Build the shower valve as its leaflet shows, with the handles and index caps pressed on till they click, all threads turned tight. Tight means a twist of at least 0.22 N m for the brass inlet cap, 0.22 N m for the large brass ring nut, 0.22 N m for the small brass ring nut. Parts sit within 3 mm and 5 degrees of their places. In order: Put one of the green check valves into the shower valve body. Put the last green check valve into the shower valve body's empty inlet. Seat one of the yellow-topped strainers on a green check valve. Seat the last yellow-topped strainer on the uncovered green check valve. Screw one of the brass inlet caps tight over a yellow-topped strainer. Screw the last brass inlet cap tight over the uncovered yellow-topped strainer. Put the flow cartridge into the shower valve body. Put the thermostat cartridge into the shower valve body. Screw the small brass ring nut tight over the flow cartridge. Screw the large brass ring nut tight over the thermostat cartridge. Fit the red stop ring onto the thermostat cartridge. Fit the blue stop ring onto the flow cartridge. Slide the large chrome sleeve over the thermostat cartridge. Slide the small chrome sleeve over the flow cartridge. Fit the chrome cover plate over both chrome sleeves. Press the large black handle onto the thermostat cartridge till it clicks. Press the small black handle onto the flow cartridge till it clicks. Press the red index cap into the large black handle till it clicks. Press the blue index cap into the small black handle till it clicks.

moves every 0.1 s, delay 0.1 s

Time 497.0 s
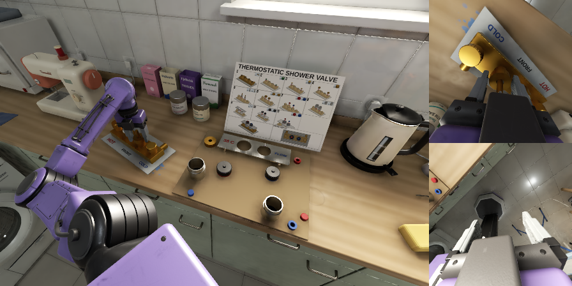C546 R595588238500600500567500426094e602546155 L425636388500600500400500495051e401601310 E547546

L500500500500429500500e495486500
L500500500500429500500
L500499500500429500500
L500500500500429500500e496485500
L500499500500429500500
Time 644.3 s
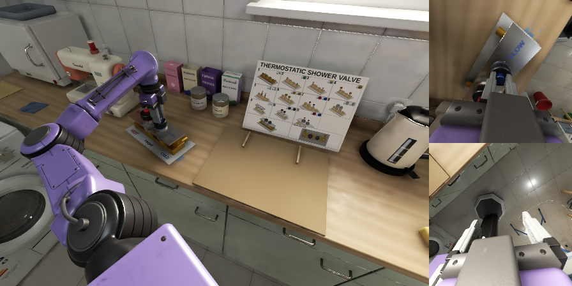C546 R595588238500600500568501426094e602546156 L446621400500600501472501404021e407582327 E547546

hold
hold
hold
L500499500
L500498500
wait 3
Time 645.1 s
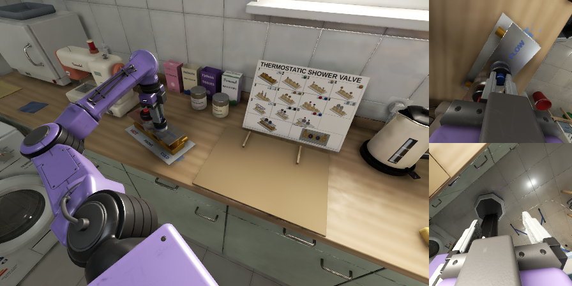C546 R595588238500600500567500426094e602546155 L446620399500600500472500404021e407582327 E547546

L500499500500500500510
L500500500
hold
hold
hold
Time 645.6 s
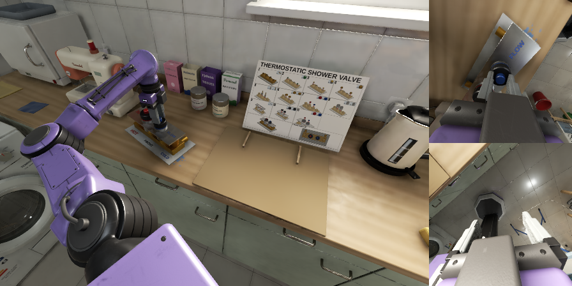C546 R595588238500600500567500426094e602546155 L446620400500600500472500404031e407582327 E547546

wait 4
L500491500
L500480499
L501462495
L501450488500500500540
L502449474500500501540
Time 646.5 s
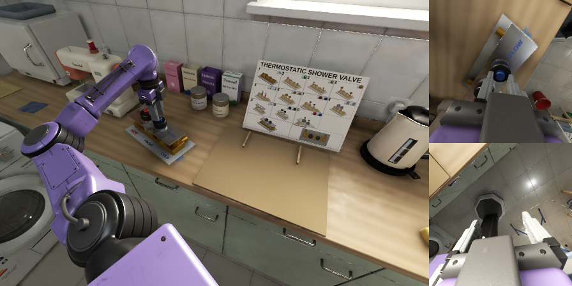C546 R595588238500600500567500426094e602546155 L446615399501600500472500404031e407581327 E547546

L503457460500500501540e488493487
L504472444500500500523e477491472
L505486433e470487459
L506495427499500500500e470488454
L506498428
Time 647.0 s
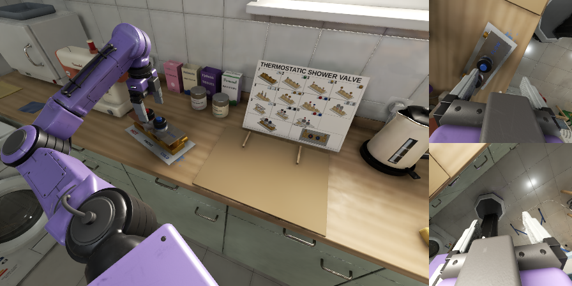C546 R595588238500600500568500426094e602546155 L447599382501600501472501404094e401578320 E547546

L505500439
L504503453
L503507471
L502511484
L501509494
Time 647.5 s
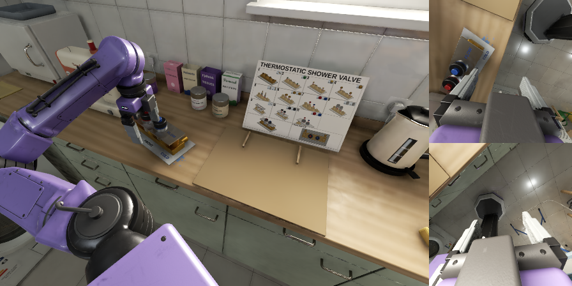C546 R595588238500600500567500426094e602546156 L449599359500600501472501404094e393577304 E547546

hold
hold
hold
hold
hold
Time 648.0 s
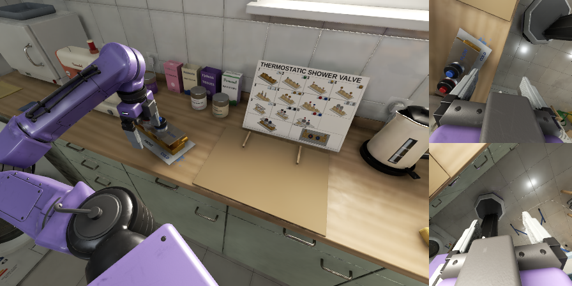C546 R595588238500600500568500426094e602546155 L449602357500600500472500404094e393578303 E547546

hold
hold
hold
hold
hold
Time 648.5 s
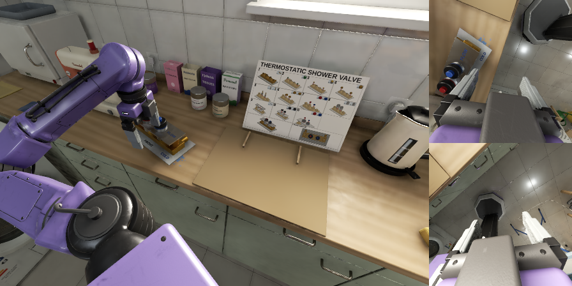C546 R595588238500600500567500426094e602546155 L449602357500600500472500404094e393578303 E547546

done
